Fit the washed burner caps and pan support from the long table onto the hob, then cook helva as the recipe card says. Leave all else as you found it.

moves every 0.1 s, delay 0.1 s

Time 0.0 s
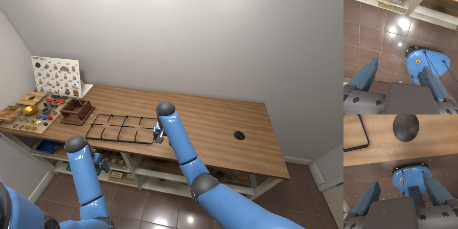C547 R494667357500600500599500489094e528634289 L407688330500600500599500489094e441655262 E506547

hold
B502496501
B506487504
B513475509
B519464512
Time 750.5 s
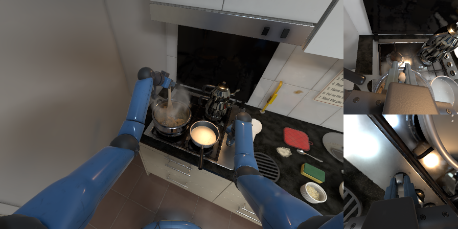C550 R590708368500600500443500582016e568640292 L498637424550564558577498436014e457621313 E500550

L472501487
L478501481
L487501474
L493501472
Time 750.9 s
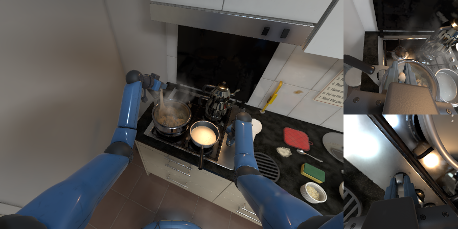C550 R590708368500600500443500582016e568640292 L489637416550564559577499436014e452629307 E500550

L498500482
L500500494
hold
hold
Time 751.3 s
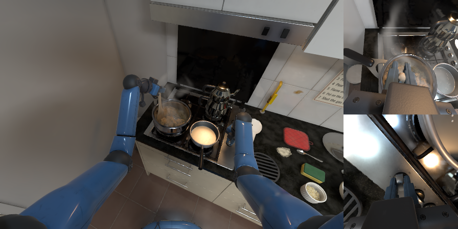C550 R590708368500600500443500582016e568640291 L488637411549564559577500436014e452632304 E500550

hold
hold
hold
hold
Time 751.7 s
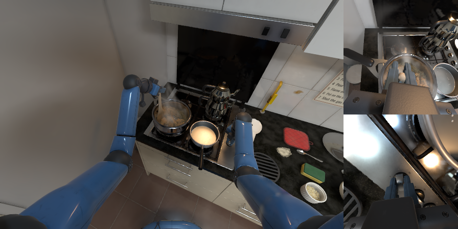C550 R590708368500600500443500582016e568640292 L488637411549564559577500436014e452632304 E500550

hold
L506499485
L513499471
L520500468
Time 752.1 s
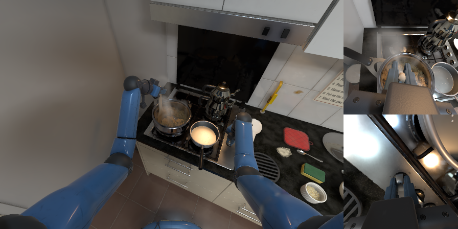C550 R590708368500600500443500582016e568640291 L491637405549564559577500436014e453636299 E500550

L526500471
L531501476
L533501483
L535500490
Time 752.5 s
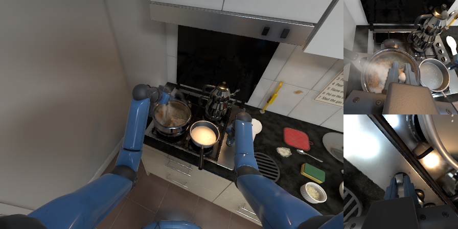C550 R590708368500600500443500582016e568640292 L504637394549564559577501436014e458640292 E500550

L534499497
L531499506
L527500513
L520500519
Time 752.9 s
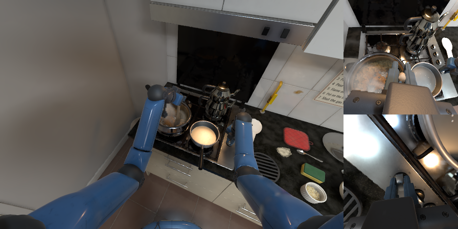C550 R590708368500600500443500582016e568640292 L518637396548564559577501436014e465637295 E500550

L513500525499500498500
L504499530
L495499533
L486499533
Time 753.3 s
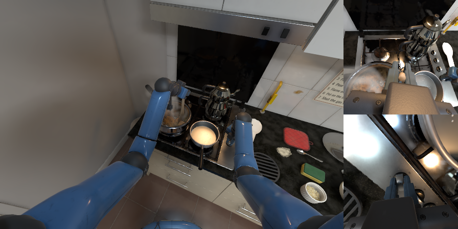C550 R590708368500600500443500582016e568640291 L521637409550564558577499436014e467629304 E500550

L479499531
L472500527
L468500523
L465499516
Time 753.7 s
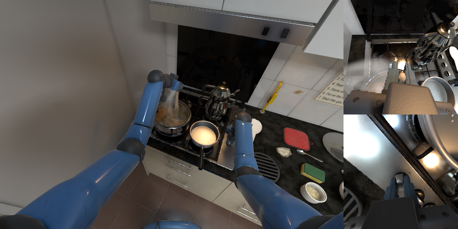C550 R590708368500600500443500582016e568640291 L510637421550564558577499436014e462622312 E500550

L465499509501500501500
L467500501
L470500494
L476501486
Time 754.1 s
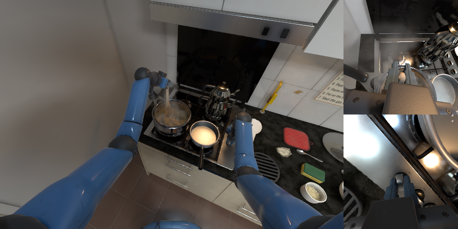C550 R590708368500600500443500582016e568640292 L496637422550564558577498436014e456623312 E500550

L482500480
L491501476
L498501475
L502500483
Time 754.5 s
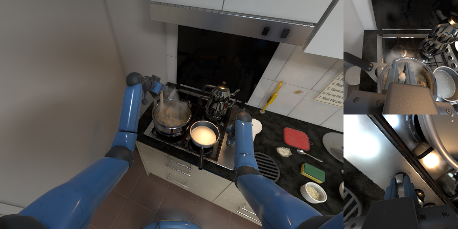C550 R590708368500600500443500582016e568640292 L491637412549564559577500436014e453631304 E500550

hold
hold
hold
hold
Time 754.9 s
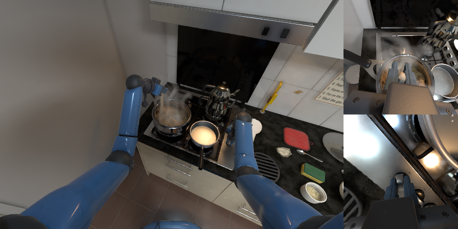C550 R590708368500600500443500582016e568640291 L491637410549564559577500436014e453632303 E500550

hold
hold
hold
L499500500
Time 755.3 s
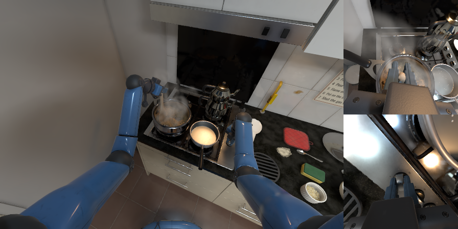C550 R590708368500600500443500582016e568640292 L491637410549564559577500436014e453632303 E500550

L501500498
L507500488
L514500479
L520500478
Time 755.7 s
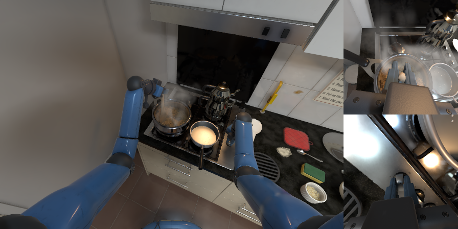C550 R590708368500600500443500582016e568640291 L495637406549564559577500436014e455635300 E500550

L523500483
L523500490
L522499496
L518500502
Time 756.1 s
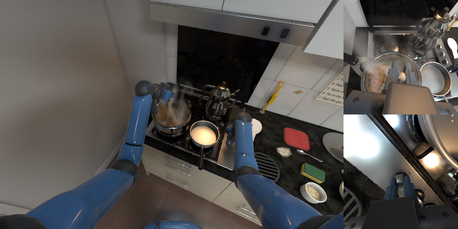C550 R590708368500600500443500582016e568640292 L505637401549564559577500436014e459636297 E500550

L514500506
L511499509
L506500510
L502500510
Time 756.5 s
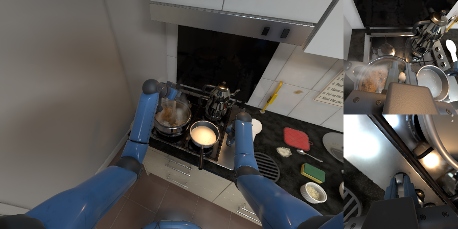C550 R590708368500600500443500582016e568640291 L510637404549564559577500436014e461634300 E500550

L500499511
L499499511
L498499510
L496500510
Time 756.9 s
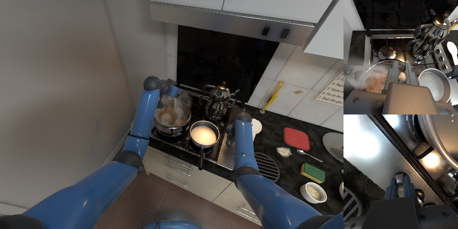C550 R590708368500600500443500582016e568640291 L510637409549564559577500436014e462631303 E500550

L494500512
L492500513
L490500512
L486499512
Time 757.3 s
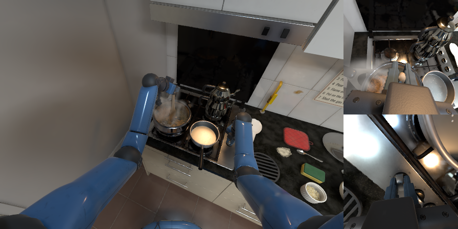C550 R590708368500600500443500582016e568640291 L507637414549564559577500436014e461628307 E500550

L482499511
L480500507
L478499503
L478500497
